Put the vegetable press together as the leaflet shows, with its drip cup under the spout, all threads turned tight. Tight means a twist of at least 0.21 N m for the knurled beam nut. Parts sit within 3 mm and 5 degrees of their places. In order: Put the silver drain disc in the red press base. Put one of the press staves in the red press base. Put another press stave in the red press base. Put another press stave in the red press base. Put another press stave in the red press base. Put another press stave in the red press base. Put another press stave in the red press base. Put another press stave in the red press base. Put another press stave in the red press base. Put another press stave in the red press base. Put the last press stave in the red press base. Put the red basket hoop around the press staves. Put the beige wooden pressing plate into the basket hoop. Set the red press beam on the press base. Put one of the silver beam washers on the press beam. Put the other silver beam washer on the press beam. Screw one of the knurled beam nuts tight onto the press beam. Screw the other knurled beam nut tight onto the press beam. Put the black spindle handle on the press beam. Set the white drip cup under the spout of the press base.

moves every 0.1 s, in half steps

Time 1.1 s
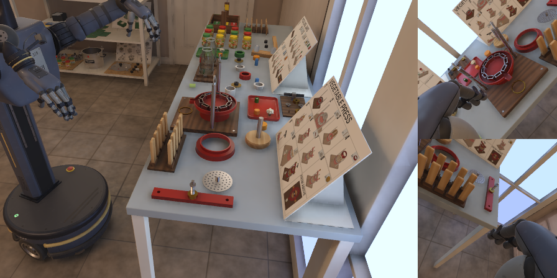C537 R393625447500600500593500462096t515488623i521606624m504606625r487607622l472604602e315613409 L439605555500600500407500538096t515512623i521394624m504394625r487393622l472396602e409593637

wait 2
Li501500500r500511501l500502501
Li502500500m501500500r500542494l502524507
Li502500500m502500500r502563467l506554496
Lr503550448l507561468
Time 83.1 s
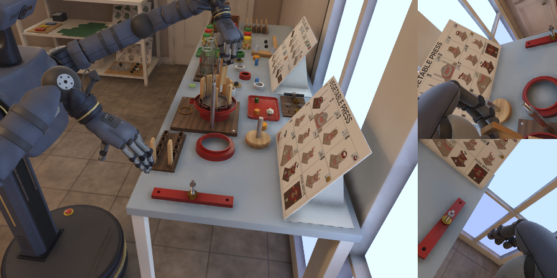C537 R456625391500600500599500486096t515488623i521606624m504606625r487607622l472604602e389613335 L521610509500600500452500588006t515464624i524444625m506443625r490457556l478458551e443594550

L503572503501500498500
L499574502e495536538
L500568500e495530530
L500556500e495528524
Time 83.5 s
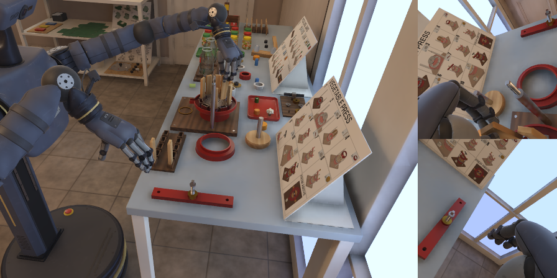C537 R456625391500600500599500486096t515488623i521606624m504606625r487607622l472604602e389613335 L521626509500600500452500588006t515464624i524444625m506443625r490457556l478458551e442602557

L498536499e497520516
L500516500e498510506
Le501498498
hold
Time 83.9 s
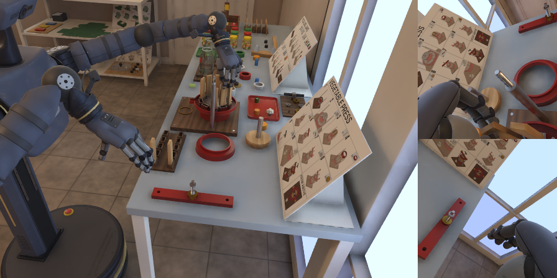C537 R456625391500600500599500486096t515488623i521606624m504606625r487607622l472604602e389613335 L521631509500600500452500588006t515464624i524444625m506443625r490457556l478458551e442605559

L498498499
hold
hold
L500500500499498498500
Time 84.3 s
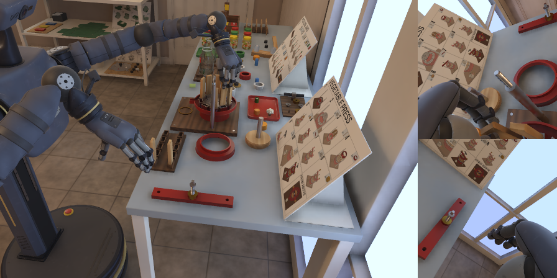C537 R456625391500600500599500486096t515488623i521606624m504606625r487607622l472604602e389613335 L521631509500600500452500588006t515464624i524444625m506443625r490457556l478458551e442605559

L502504501497492495500
L502508501497490495500
L499512502
L498516501
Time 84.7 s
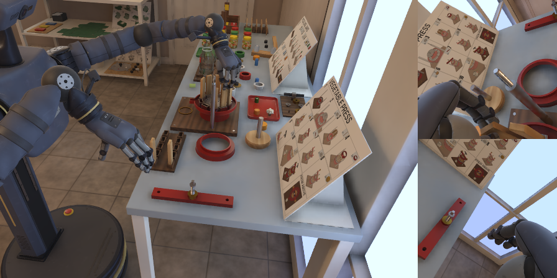C537 R456625391500600500599500486096t515488623i521606624m504606625r487607622l472604602e389613335 L521633509503600499448503585006t515464624i524444625m506443625r490457556l478458551e440606562

L500518500498500499500
L500518500
L500514500
L500508500
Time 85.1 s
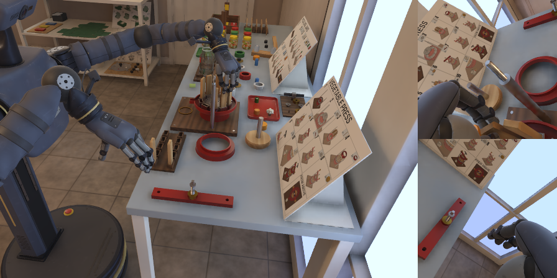C537 R456625391500600500599500486096t515488623i521606624m504606625r487607622l472604602e389613335 L522636509504600498448504585006t515464624i524444625m506443625r490457556l478458551e440608564

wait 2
L500502500
hold
L498504499
hold
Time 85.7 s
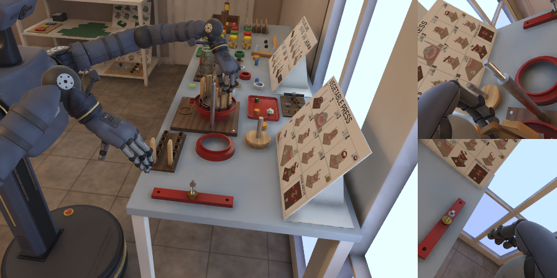C537 R455625391500600500599500486096t515488623i521606624m504606625r487607622l472604602e389613335 L521637509504600498448504585006t515464624i524444625m506443625r490457556l478458551e440608564

hold
Lt501489496
Lt500495498i499503499m500502499
L498502499t500501500i500499500m500499500
Lt500502500i500498500m500498500
L499496502t500503500i500497500m500497500
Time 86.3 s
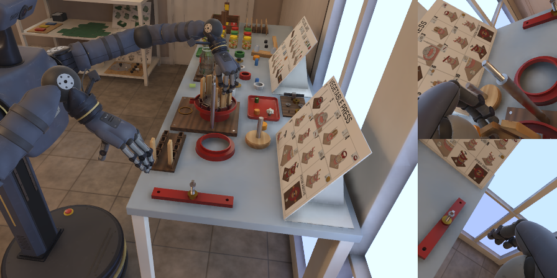C537 R456625391500600500599500486096t515488623i521606624m504606625r487607622l472604602e389613335 L521637509504600498447504585009t515466624i524442626m506441625r490457556l478458551e440608564

L499476502t500503500i500496500m500496500
L502454492t500501500i500497500m500499500r500501501l500500501
L507440460500492500500t500503500i500495500m500496500r500502504l501502503
L514440425500484500500l501503504
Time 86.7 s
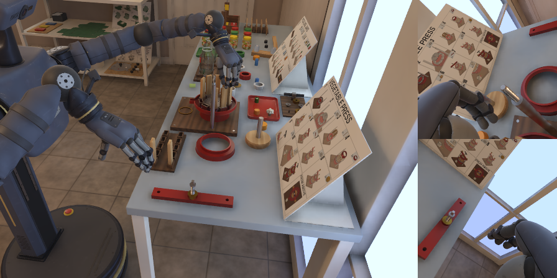C537 R456625391500600500599500486096t515488623i521606624m504606625r487607622l472604602e389613335 L522627503503600498444504583016t514469624i524438625m506438625r490459558l479459553e441604560

L516456396502476501500r500501507l500501504e522458431
L512478381501472502500r500501505l500501503e517460428
L487494380500468500500r500500504
L460508388500464500500r500500502l500500502
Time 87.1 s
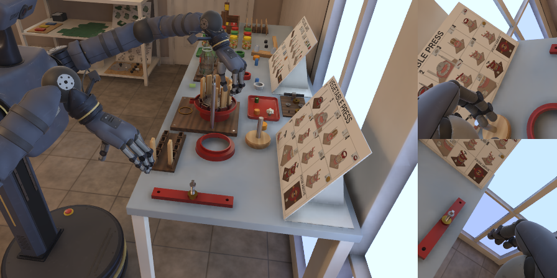C537 R456626390500600500599500486096t515488623i521606624m504606625r487607622l472604602e389613335 L522623478502600499427502568020t514470624i524436625m506436625r490460564l478461557e445596546

L432518403500462500500r500500502l500500502
L415526413499462502500e489462488
L407532421499462502500l501500502
L400536429499464502500
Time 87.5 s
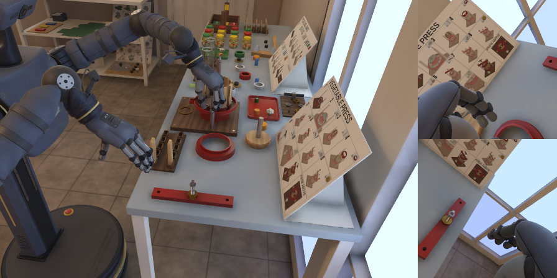C537 R456625391500600500599500486096t515488623i521606624m504606625r487607622l472604602e389613335 L503629459502600500411502545020t514470624i524436625m506436625r490460566l479461559e443589542

L397538432499464504500
L400538437499464504500e494466448
L403538440499466502500e495468438
L412540445499470502500e496478434
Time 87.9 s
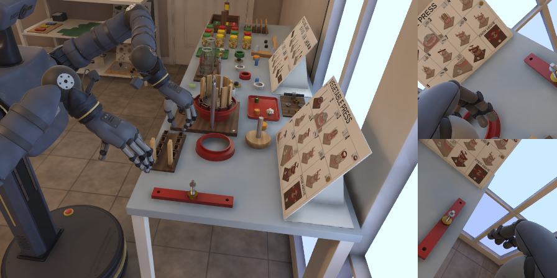C537 R456625391500600500599500486096t515488623i521606624m504606625r487607622l472604602e389613335 L481638445501600500402501521020t514470624i524436625m506436625r490460566l479461560e442582532

L442546464499480502500
L475546484
L495528496499498502500
hold
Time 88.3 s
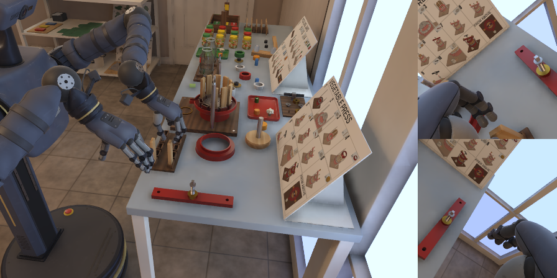C537 R456625391500600500599500486096t515488623i521606624m504606625r487607622l472604602e389613335 L476645442500600500401500515020t514470624i524436625m506436625r490460566l479461560e443582525

hold
L498500499
L500504500
L502516501500498500500
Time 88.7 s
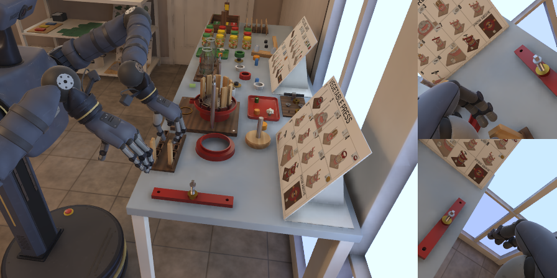C537 R456625391500600500599500486096t515488623i521606624m504606625r487607622l472604602e389613335 L476646442500600500401500514020t514470624i524436625m506436625r490460566l479461560e443582525

L502528501
L501534498
L501532498t501496500i500505500m500504500
L500520500
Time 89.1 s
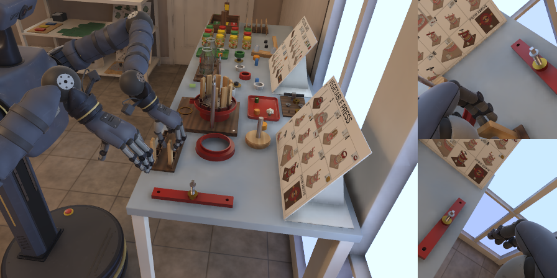C537 R456625391500600500599500486096t515488623i521606624m504606625r487607622l472604602e389613335 L476653441500600500401500514016t515469624i524438626m506438625r490460566l479461560e445586524

Lt500496500i500506500m500504500
Lt500496500i500506500m500504500
Li500506500m500504500
Lt500496500i500506499m500504500
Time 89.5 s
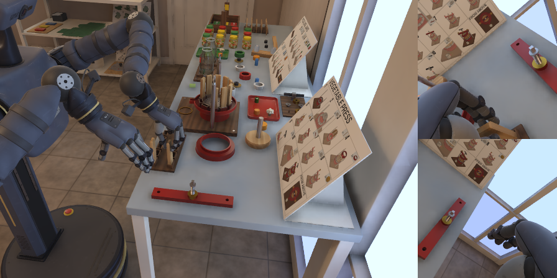C537 R456625391500600500599500486096t515488623i521606624m504606625r487607622l472604602e389613335 L476653442500600500401500514008t515466625i524444626m506442625r490460566l479461560e445586524

Lt500501500i500501499m500505500
Lt501496499i499503499m500501500
Lt501491497i499505498m500501498r500500499l500500498
Lt501486496i498507498m500502498r500500497
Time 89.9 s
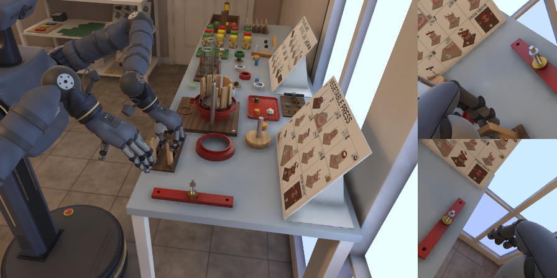C537 R456625391500600500599500486096t515488623i521606624m504606625r487607622l472604602e389613335 L476653442500600500401500514007t515466624i524445626m506443625r490460565l479461559e445586524

Lm500504498l501500497
Lr500500497
Lm499505498r500500497l501500498
Lr500500497l500500498
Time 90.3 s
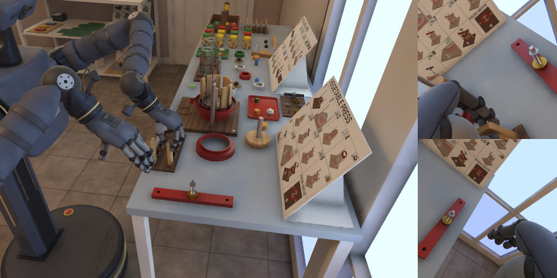C537 R456625391500600500599500486096t515488623i521606624m504606625r487607622l472604602e389613335 L476653442500600500401500514006t514465624i524445626m506443625r490460561l479461556e445586524

L500496500r500500497l500500498
L500478500e493486502
L501458502r500499497l500499498e488476505
L503436511500498500500e485472516
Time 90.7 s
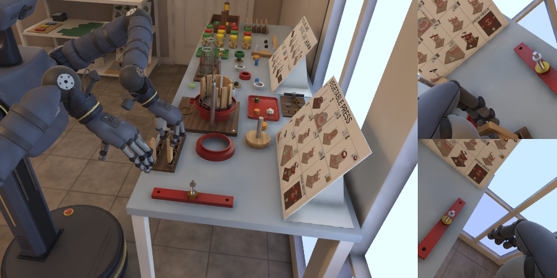C537 R456625391500600500599500486096t515488623i521606624m504606625r487607622l472604602e389613335 L476647442500600500401500514006t514465624i524445626m506443625r491459558l479460553e444583525

L507424527500496500500e483470530
L518438559499494502500r499499499l500499498e482478553
L528458589499490502500e482490576
L532474605500488500500e482500584
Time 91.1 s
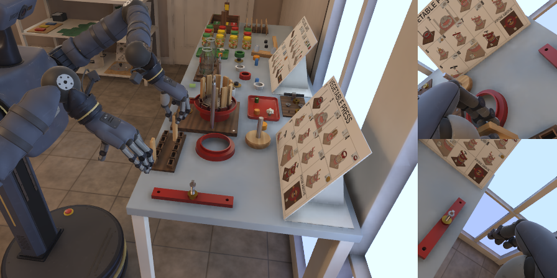C537 R456626391500600500599500486096t515488623i521606624m504606625r487607622l472604602e389613335 L481635457500600500400500508006t514465624i524445626m506443625r490458557l478459551e440579536

L535484610500486500500r500499499e479506586
L534488612500486500500e476510583
L535490610502486501500e475514580
L535490610502486501500e472516573
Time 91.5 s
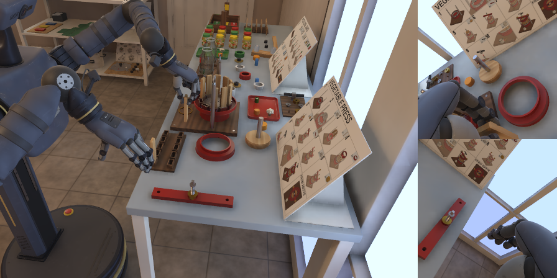C537 R456625391500600500599500486096t515488623i521606624m504606625r487607622l472604602e389613335 L488632481499600500400499497006t514465624i524445626m506443625r490458556l478459551e435581555

L534490612500486500500e469516570
L534490612500486500500e468520566
L535488610500486500500e469520558
L534490606502488501500e468520551
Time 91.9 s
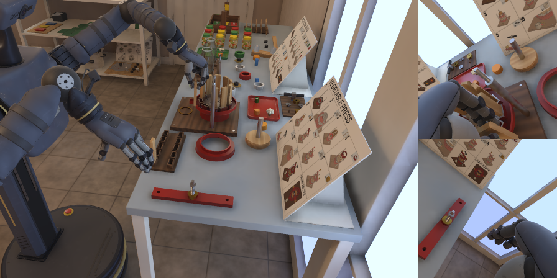C537 R456625391500600500599500486096t515488623i521606624m504606625r487607622l472604602e389613335 L496630506499600499401499487006t514465624i524445626m506443625r490458556l478459551e428585569

L530492596502488499500e473518542
L520504568
L510516538500496500500
L504514514
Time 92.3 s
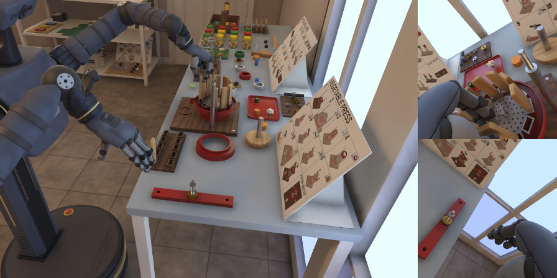C537 R456625391500600500599500486096t515488623i521606624m504606625r487607622l472604602e389613335 L500631519499600499402499482006t514465624i524445626m506443625r490458556l478459551e423589576

L503504503
hold
hold
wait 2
L499498498
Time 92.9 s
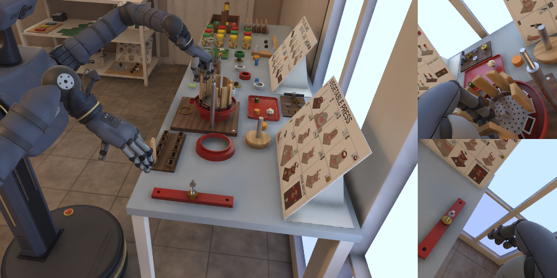C537 R456625391500600500599500486096t515488623i521606624m504606625r487607622l472604602e389613335 L500632519500600499402499482006t514465624i524445626m506443625r490458556l478459551e423590577

hold
hold
L500498500
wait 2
L502506501501492498500
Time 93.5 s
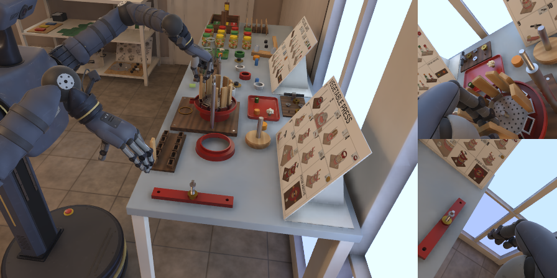C537 R456625391500600500599500486096t515488623i521606624m504606625r487607622l472604602e389613335 L500631519500600499402499482006t514465624i524445626m506443625r490458556l478459551e423590577

L502512501499484496500
L502516501499486498500
L502516501498492499500
L500518500
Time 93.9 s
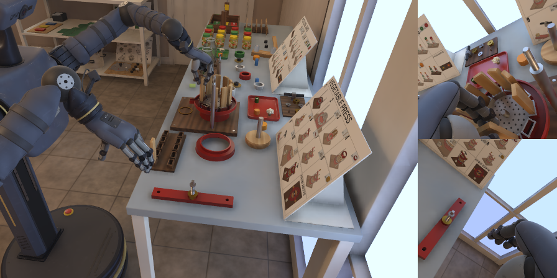C537 R456625391500600500599500486096t515488623i521606624m504606625r487607622l472604602e389613335 L500634519502600499404501473006t514465624i524445626m506443625r490458556l478459551e424590576

L498520499
L500518500
L500516500
hold
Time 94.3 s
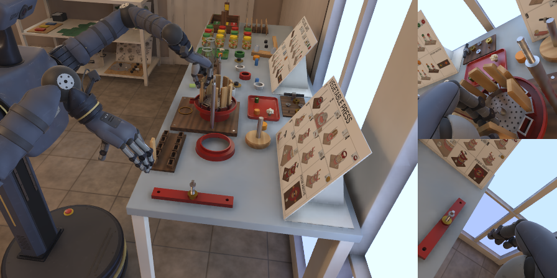C537 R456625391500600500599500486096t515488623i521606624m504606625r487607622l472604602e389613335 L500638519501600498404501473006t514465624i524445626m506443625r490458556l478459551e425592576

hold
L500500500
hold
Lt502491497i499505498m500504498r500499500
Lt501497499i500502499m500501499r500499500
Lt500501500i500499500m500499500r500501500
L499498502t500502500i500498500m500498500r500501500
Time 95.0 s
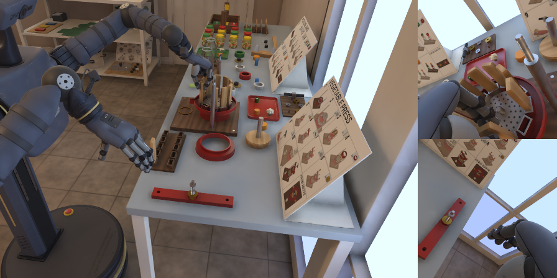C537 R456625391500600500599500486096t515488623i521606624m504606625r487607622l472604602e389613335 L500639519501600498404501473008t514466624i524444626m506442625r490458556l478459551e425592576

L499494502t500503500i500497500m500497500
L500478500t500504500i500496500m500496500
L497458495t500502500i500494500m500497500r500500502l500501501e496478493
L488434478500502500500r500500504l500501503e496466484
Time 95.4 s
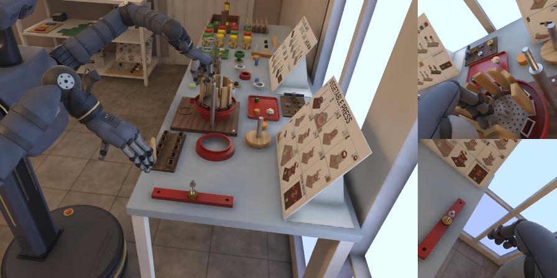C537 R456625391500600500599500486096t515488623i521606624m504606625r487607622l472604602e389613335 L500632518501600498404501473016t514469624i524439626m506438625r490458557l478459552e424590576

L477422456502506501500t501501500i500496500m500498500r500501503l500501503e499460475
L463446427502512501500m500498500r500501506l501501506e508464467
L453480405502516501500e514470460
L447500395500516500500r500501504l500500503e519476456
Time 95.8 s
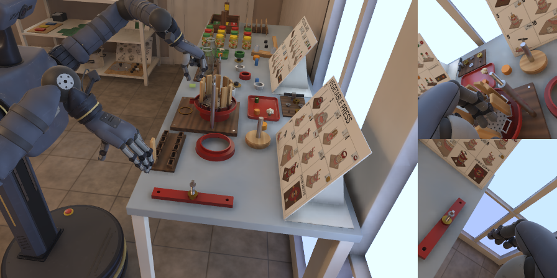C537 R456625391500600500599500486096t515488623i521606624m504606625r487607622l472604602e389613335 L491623501501600499402501482019t515470624i524436626m506436625r490459564l479461558e426582569

L448510393499516502500r500500502l500500502e523478450
L447516395499518502500r500500502e524480445
L447524397500518500500e526484441
L449532398500516500500e527488437
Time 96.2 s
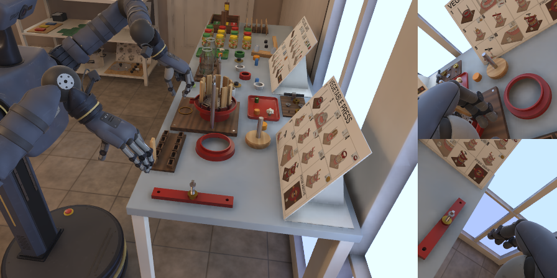C537 R456625391500600500599500486096t515488623i521606624m504606625r487607622l472604602e389613335 L480627478501600500400501495019t515470624i524436626m506436625r490460566l479461559e431577557

L450540400499516502500e528492431
L449546402499516502500e528496427
L451550404500516500500e527500422
L454550409500516500500e524504419
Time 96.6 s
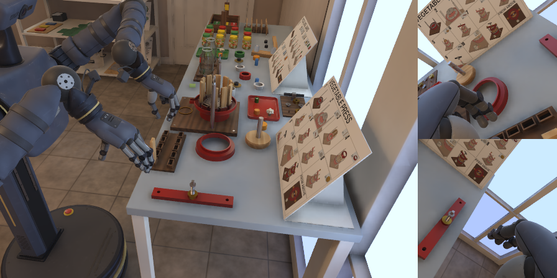C537 R456625391500600500599500486096t515488623i521606624m504606625r487607622l472604602e389613335 L469637456500600500400500507019t515470624i524436626m506436625r490460566l479461559e437576540

L456548414500514500500
L468540437500510500500
L480530461500506500500
L490516483
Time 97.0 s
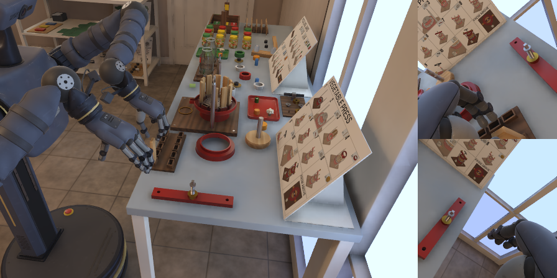C537 R456625391500600500599500486096t515488623i521606624m504606625r487607622l472604602e389613335 L463645444500600501401500513019t515470624i524436626m506436625r490460566l479461559e441578527

hold
hold
hold
L499514502499502502500
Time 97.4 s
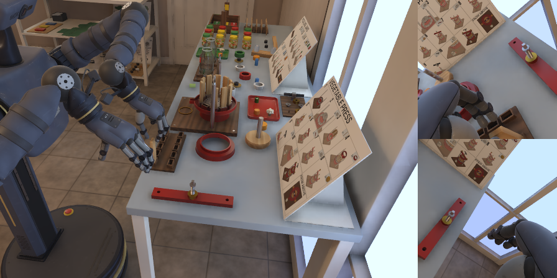C537 R456625391500600500599500486096t515488623i521606624m504606625r487607622l472604602e389613335 L463646444500600500401500513019t515470624i524436626m506436625r490460566l479461559e441579526

L498528501
L499534502498502499500
L500530500t500496500i500506499m500504500
L500518500t500495500
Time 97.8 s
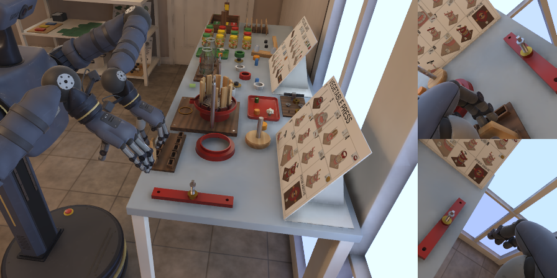C537 R456625391500600500599500486096t515488623i521606624m504606625r487607622l472604602e389613335 L463652444500600500401500515015t515469624i524439625m506438625r490460566l479461559e443582526

Lt500495500i500506500m500504500
Lt500495500i500504500m500505500
Lt500496500i500505500
Lt500501500i500501500m500505500
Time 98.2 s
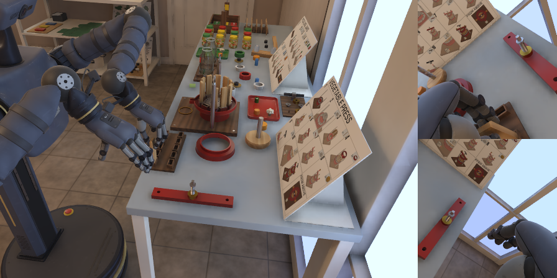C537 R456625391500600500599500486096t515488623i521606624m504606625r487607622l472604602e389613335 L463653444500600499401500515007t515465625i524444626m506442626r490460566l479461559e443582526

Lt500496498i499502499m500501499
Lt501490497i499503499m500502499r500500498l500500499
Lt501486496i499505498m500502498r500500497l501500497
Lm500504498
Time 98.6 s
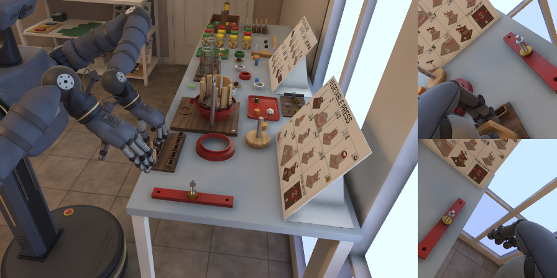C537 R456625391500600500599500486096t515488623i521606624m504606625r487607622l472604602e389613335 L463653444500600500401500515006t515463624i524443626m506442625r490460564l479461557e443582526

Li498507497m500506497r500500497l501499497
Li498507498r500500497
Ll500500498
Lr500500497l500500498
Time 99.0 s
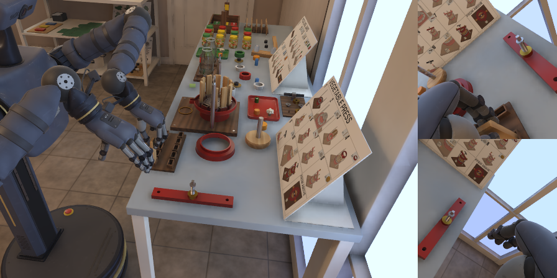C537 R456625391500600500599500486096t515488623i521606624m504606625r487607622l472604602e389613335 L463653444500600499401500515006t515464624i523443626m507443625r491460561l479460555e443582526

L499496502
L498480501r500499497l500499498e491486502
L499458504e485476508
L505438518500494500500e481472522
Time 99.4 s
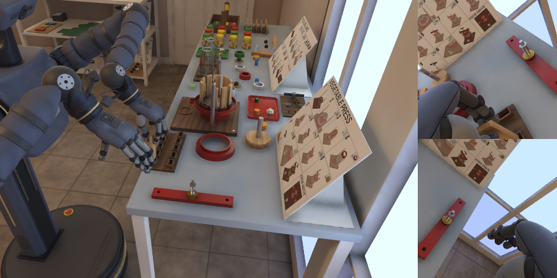C537 R456625391500600500599500486096t515488623i521606624m504606625r487607622l472604602e389613335 L463647444500600500401500514006t515464624i523444626m507443625r491459558l479459552e442580527

L511428541499486502500r499499499l500499499e479470538
L519436570499476502500e476474555
L526450595500468500500e474482567
L530458605502464501500r500499499l500500499e473488569
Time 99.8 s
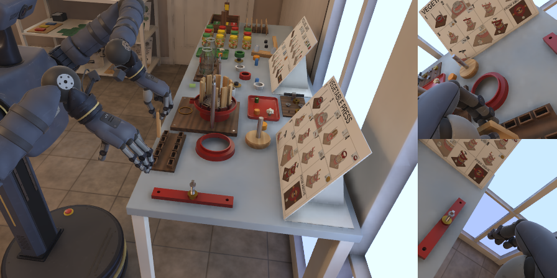C537 R456625391500600500599500486096t515488623i521606624m504606625r487607622l472604602e389613335 L467634461500600499400500494006t515464624i523444626m507443625r490458557l478458552e436574538

L534460606502462501500e472492567
L541468604502462501500e474498559
L550474600502462501500e479502552
L563482598502460501500
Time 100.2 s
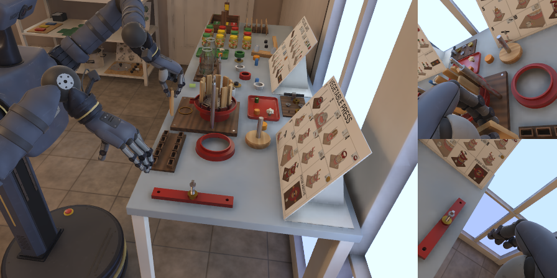C537 R456625391500600500599500486096t515488623i521606624m504606625r487607622l472604602e389613335 L477627484499600499406499466006t515464624i523444626m507443625r490457556l478458551e431574552

L573490592500460500500
L579500586500460500500
L585506579502460499500e510514501
L583510572502462499500e514512489
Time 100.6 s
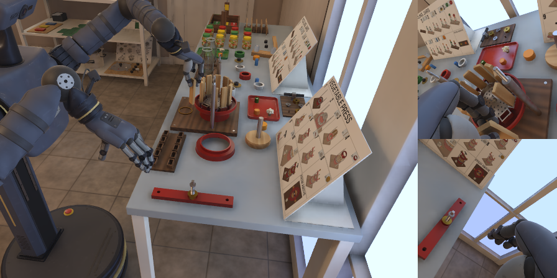C537 R456625391500600500599500486096t515488623i521606624m504606625r487607622l472604602e389613335 L495627502499600499421499439006t515464624i523444626m507443625r490457556l478458551e431577556

L577512564502466499500e517514486
L554518543501476498500
L529524523501488498500
L512516508
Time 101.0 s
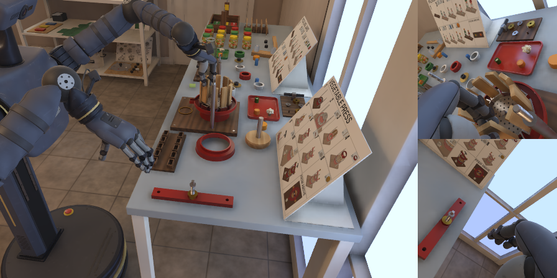C537 R456625391500600500599500486096t515488623i521606624m504606625r487607622l472604602e389613335 L505631511499600499431499428006t515464624i523444626m507443625r490457556l478458551e434581555

hold
L498500499
hold
L500500500500498500500
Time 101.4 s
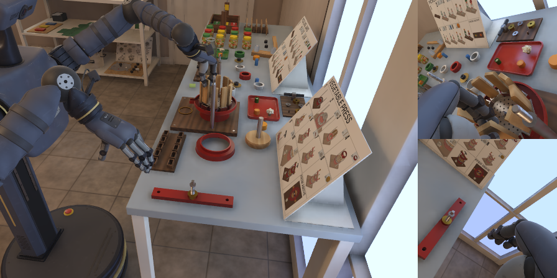C537 R456625391500600500599500486096t515488623i521606624m504606625r487607622l472604602e389613335 L505631511500600500431500428006t515464624i523444626m507443625r490457556l478458551e434581555

L498504499501494496500
L494512498502492492500
L494514498502494492500
L498514501
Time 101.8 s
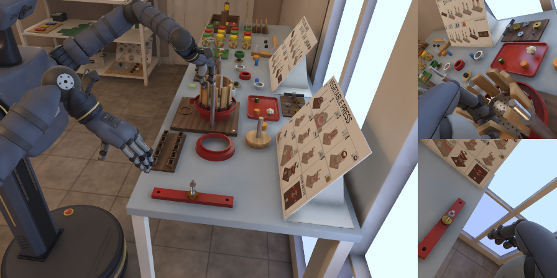C537 R456625391500600500599500486096t515488623i521606624m504606625r487607622l472604602e389613335 L504634511504600501434504425006t515464624i523444626m507443625r490457556l478458551e435581554

L499516502500498500500
L500520500
L501518498
L500514500
